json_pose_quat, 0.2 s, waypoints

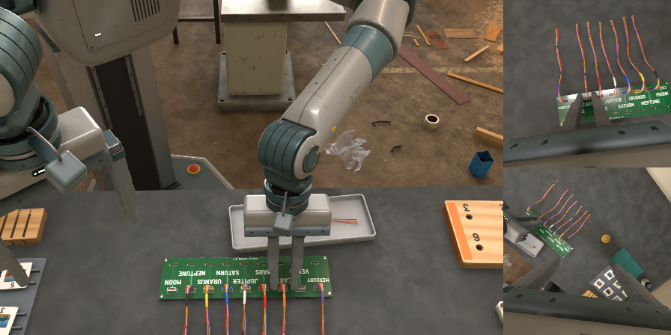R 583 -297 294, 0 0 -100, 0 -100 0, 128. L 676 -42 43, 21 -15 -97, -60 -80 0, 22. Camera 956 -318 781, -52 39 -75, 61 80 -1
{"right": {"position": [0.583, -0.297, 0.294], "rotation": [0.001, -1.000, 0.000, 0.001], "gripper": 0.128}, "left": {"position": [0.676, -0.042, 0.043], "rotation": [0.040, 0.941, -0.311, 0.123], "gripper": 0.022}}

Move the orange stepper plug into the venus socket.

{"right": {"position": [0.582, -0.298, 0.293], "rotation": [0.000, -1.000, 0.001, 0.000]}, "left": {"position": [0.677, -0.043, 0.037], "rotation": [0.041, 0.941, -0.311, 0.126], "gripper": 0.021}}
